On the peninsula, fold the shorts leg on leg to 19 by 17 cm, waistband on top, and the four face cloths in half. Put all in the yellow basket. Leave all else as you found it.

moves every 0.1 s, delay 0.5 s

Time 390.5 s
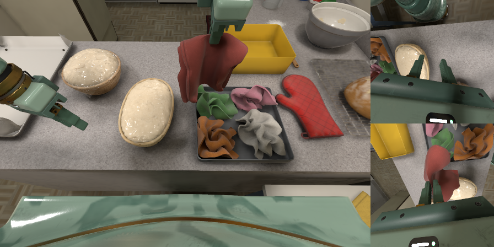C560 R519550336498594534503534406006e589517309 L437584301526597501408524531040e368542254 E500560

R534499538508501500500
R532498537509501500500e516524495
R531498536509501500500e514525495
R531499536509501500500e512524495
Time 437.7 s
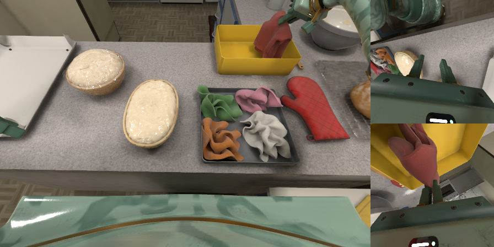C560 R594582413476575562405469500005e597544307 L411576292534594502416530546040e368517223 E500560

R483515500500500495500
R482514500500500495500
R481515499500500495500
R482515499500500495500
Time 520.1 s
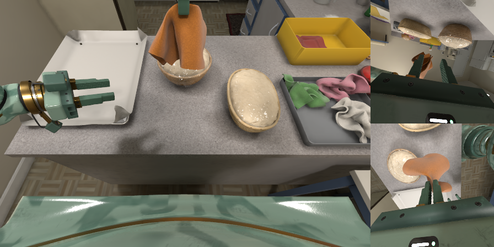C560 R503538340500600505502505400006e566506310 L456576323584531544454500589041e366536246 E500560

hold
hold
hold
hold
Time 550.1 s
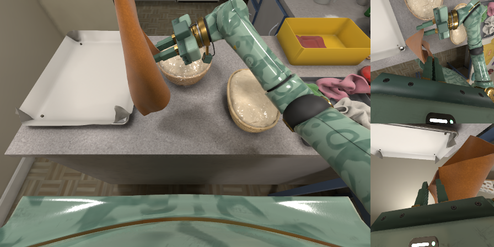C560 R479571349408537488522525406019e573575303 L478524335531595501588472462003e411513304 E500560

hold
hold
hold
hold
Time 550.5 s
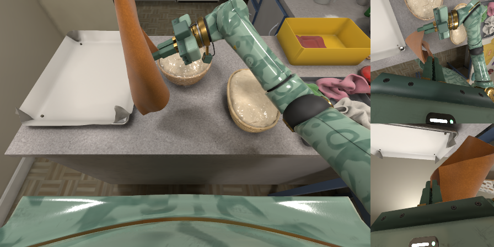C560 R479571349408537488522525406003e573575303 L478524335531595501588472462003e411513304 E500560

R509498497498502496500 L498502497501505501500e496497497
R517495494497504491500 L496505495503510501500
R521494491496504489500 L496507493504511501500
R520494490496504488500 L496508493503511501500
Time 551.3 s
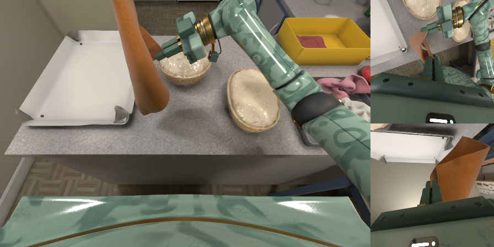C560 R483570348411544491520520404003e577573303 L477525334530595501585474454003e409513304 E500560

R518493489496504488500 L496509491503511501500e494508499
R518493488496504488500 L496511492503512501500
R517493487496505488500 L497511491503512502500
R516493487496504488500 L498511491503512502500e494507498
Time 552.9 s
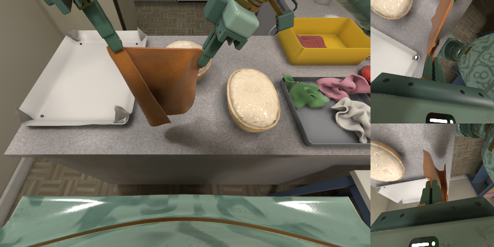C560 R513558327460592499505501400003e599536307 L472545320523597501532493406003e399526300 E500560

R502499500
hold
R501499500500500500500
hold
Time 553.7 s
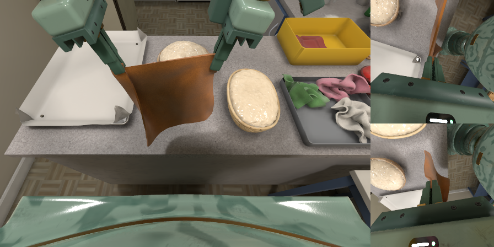C560 R519555320479598499504500400003e598522306 L472552314521598501513498401003e398533300 E500560

hold
hold
hold
hold
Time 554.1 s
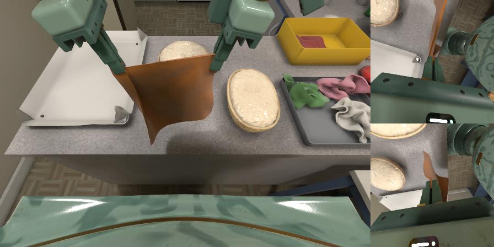C560 R519555320479598499504500400003e598522307 L472552314521598501513498401003e398533300 E500560

hold
hold
hold
hold
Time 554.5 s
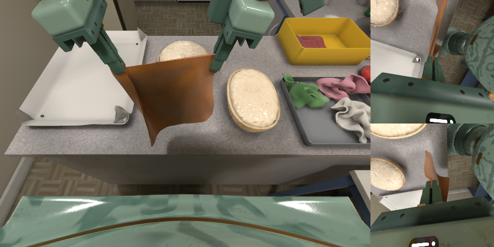C560 R519555320479598499504500400003e598522307 L472552314521598501513498401003e398533300 E500560

hold
hold
hold
hold
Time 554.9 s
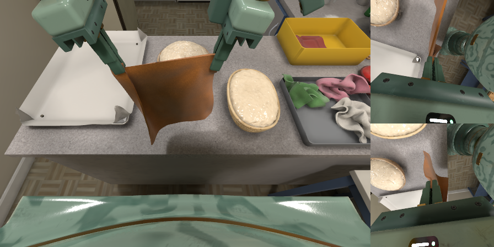C560 R519555320479598499504500400003e598522307 L472552314521598501513498401003e398533300 E500560

hold
hold
hold
hold
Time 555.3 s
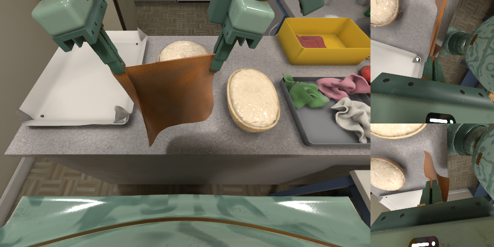C560 R519555320479598499504500400003e598522307 L472552314521598501513498401003e398533300 E500560

hold
hold
hold
hold
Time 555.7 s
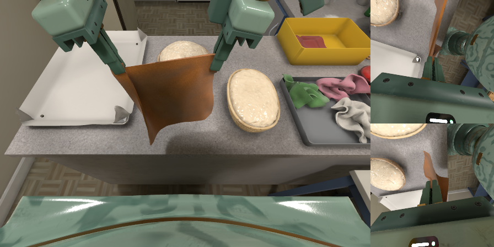C560 R519555320479598499504500400003e598522307 L472552314521598501513498401003e398533300 E500560

hold
R500506493 L499506492
R499512486 L500512486
R498515485 L500515485
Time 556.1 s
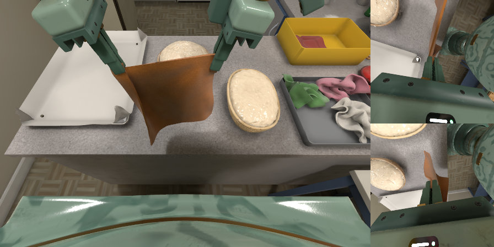C560 R519555320479598499504500400003e598522307 L472552314521598501513498401003e398533300 E500560

R498515489 L500515489
R499515494 L500515493
R499516497 L500515497
R499516501499500501500e501517501 L499515501498499500500
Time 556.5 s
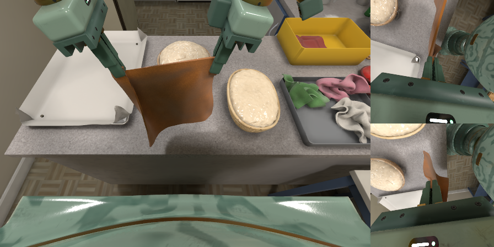C560 R518557318479598500504501400003e598522306 L472554312521598501513498401003e397533300 E500560

R500515506498500500500e499517502 L499515506497498500500
R500515512497500500500 L499516512497498500500
R499515517 L499516517498498501500
R499515519498500500500 L499515519498497501500
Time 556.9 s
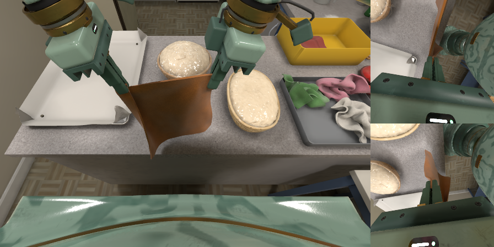C560 R518563314479598500504500400003e599526307 L472560308521598501513498401003e396538299 E500560

R500516519498500500500 L499515520498497500500
R500516519 L499516519498498500500
R499517519 L499517518
R499517518 L499517518
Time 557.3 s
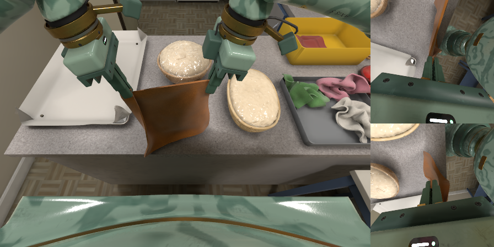C560 R518569317479598496505497400003e599532307 L472567312521598498515494401003e396543298 E500560

R500517518 L499517518501499500500
R499517519 L499517519
R499518519 L499518519500499500500
R500518520 L499518520
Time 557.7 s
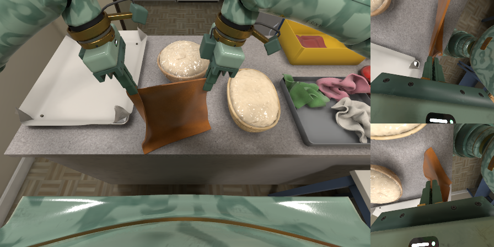C560 R517576325479598494505495400003e597537308 L471574320521598495518491402003e398549298 E500560

R500518520 L499518520501498500500
R499519520 L499518520
R499519520 L498519521
R499519521 L499520522500499501500e514516500
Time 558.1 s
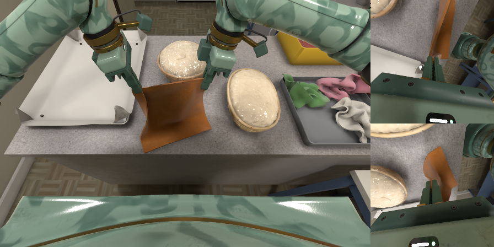C560 R517584333479598494505495400003e594543309 L471581328521598495519491402003e401555298 E500560

R500518520 L499519520e515515500
R500512513 L499511512
hold
L499499501
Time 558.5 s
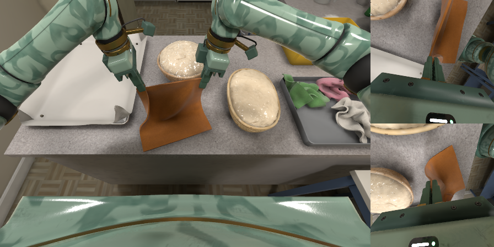C560 R516592342479598494505494400003e590548309 L471589336521598495520491403003e404561298 E500560

hold
hold
R500500501501500500500 L500505508502495500500
R499500502502500500500 L499510516503490500500
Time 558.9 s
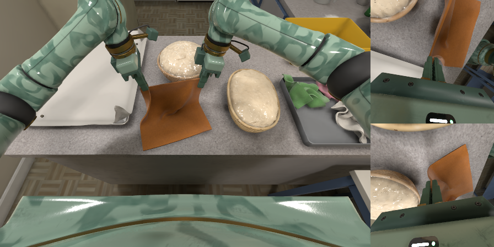C560 R516599348479598494505495400003e586553310 L470596343521598495521491403003e410567298 E500560

R498500502502500500500 L499513519504488500500
R498501502502500500500 L499513519504488500500
R498502502502500500500 L499514518505488500500
R498502502503500500500 L499515516504489501500
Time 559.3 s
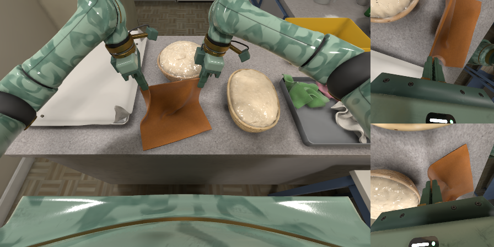C560 R516599349479598494505495400003e586553310 L470596344521598496522491403003e410567299 E500560

R498503503 L498517515503493501500
R497504503 L499519515
R497506504 L499522514
R497506503 L499522513
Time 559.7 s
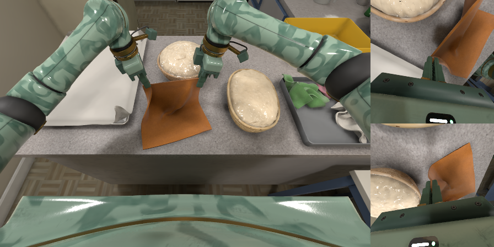C560 R515599350479598497505498400003e586553310 L470602352521598504538496408003e413571298 E500560

R498505502 L499518510
R499503502 L499513507501499501512
L498507504
hold
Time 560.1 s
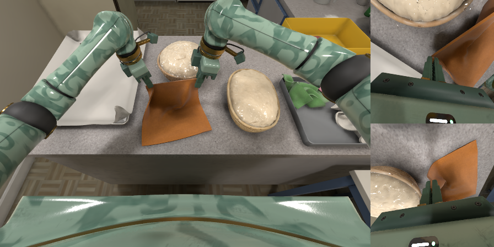C560 R513601351479598499505500400003e584554310 L470609358520598509545498411003e416575297 E500560

hold
hold
hold
hold
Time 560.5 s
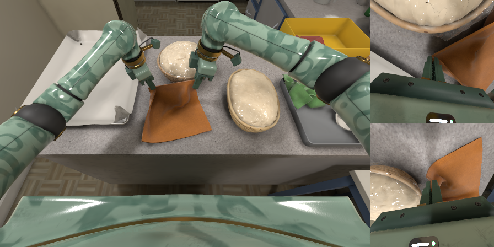C560 R512604352479598499505500400003e582556310 L470616362520598509545499411015e420577297 E500560

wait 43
L500500499500500500515
hold
hold
L500499500
L500498500500500500505
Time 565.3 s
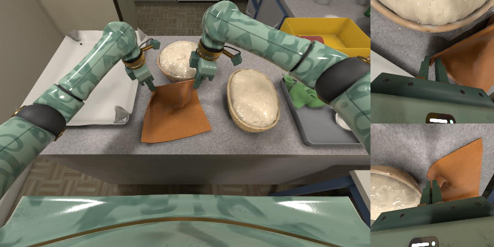C560 R512603352479598499505500400003e582556310 L470616362520598509546499411015e420577297 E500560

L500491499
L499481499500500500505
L499469498
L499463498
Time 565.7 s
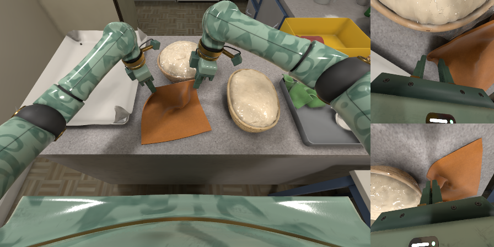C560 R513603352479598499505500400003e582556310 L470616362520598509546499411030e420577297 E500560

L499474498
hold
L500499499
hold
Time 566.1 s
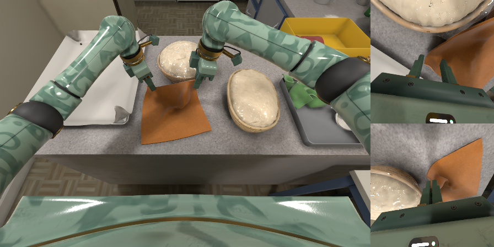C560 R513603352479598499505500400003e582556310 L470611362520598509546499411040e420576298 E500560

hold
L496502503498494503500
L491504506495487507500
L490504507494484509500
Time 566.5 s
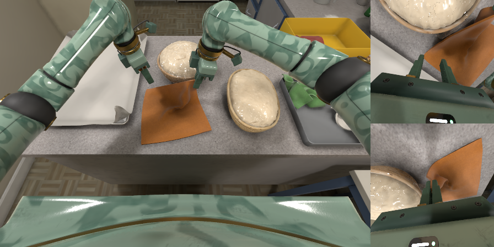C560 R513603352479598499505500400003e582556310 L470602361520598510546499411040e418571300 E500560

L491503506495484509497
L493502504495484508500
L494502502495481508500
L497501500496469505500
L499499499498457502500e502496503
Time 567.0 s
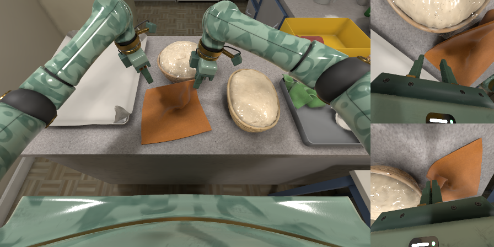C560 R513603352479598499505501400003e582556310 L468603363515599507553498416040e419569302 E500560

L500499499500450500500
L500499500500448500500
L500499500500449500500
L500500499500448501500
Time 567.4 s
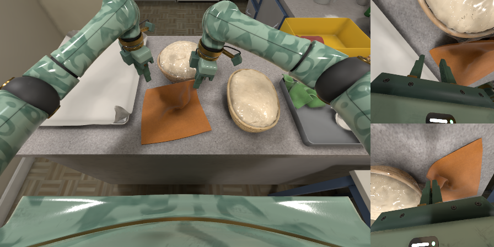C560 R513603352479598499505501400003e582556310 L464605365501600501573500432037e423564306 E500560

L500499499500449501500
L500499500500448500500
L500500499500449500500
L500499499500449500500
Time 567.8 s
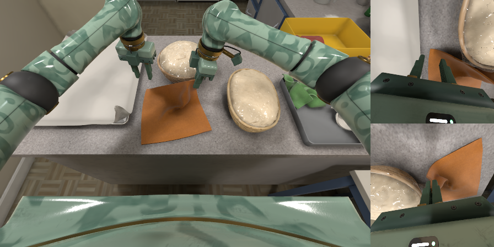C560 R513603352479598499505500400003e582556310 L464604364500600500600500493037e423562306 E500560

L500499499500448500500
L500500500500451500500
L500504500499463500500
L500510499497476500500
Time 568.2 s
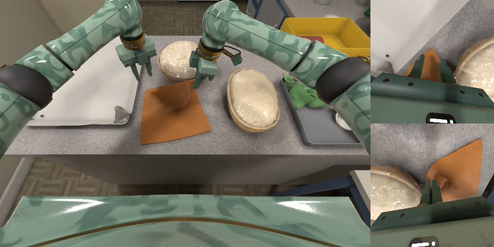C560 R513603352479598499505500400003e582556310 L464604364500600500577500564037e421559307 E500560

L500517499497483500500
L500522499497485500500
L500523499497485499500
L500521500497486499500
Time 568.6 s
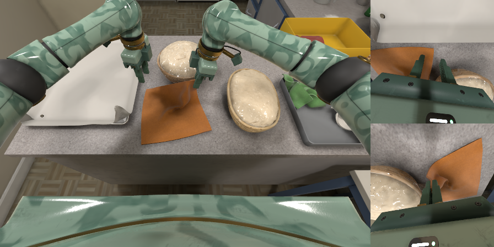C560 R513603352479598499505500400003e582556310 L464605364500600500514500599037e420556308 E500560

L500517500498491500500
L500514499
L500511499
L500509499
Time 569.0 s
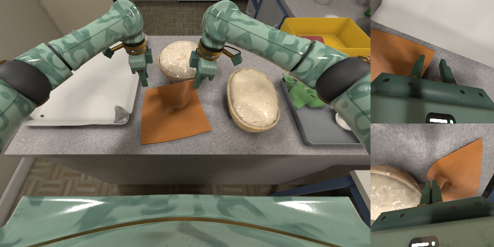C560 R513603352479598499505500400003e582556310 L464611364500600496483504599037e422557308 E500560

L500505500
hold
hold
hold
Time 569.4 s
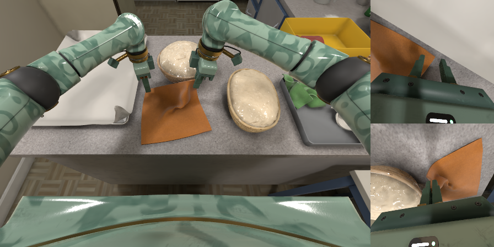C560 R513603352479598499505500400003e582556310 L464619364501600493470507595037e424561307 E500560

hold
hold
L500501499
L500503499
